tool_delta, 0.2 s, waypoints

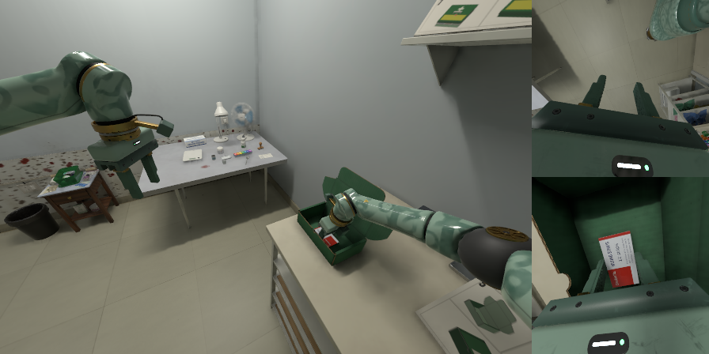R 236 571 446, -8 97 21, 91 -1 41, 49. L -279 246 331, -1 100 1, -11 0 -99, 50. Base. Head 6 34. Camera 1418, 0 56 83, 100 0 0

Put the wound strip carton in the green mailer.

R499500501499500500523 L500500500 B500500500
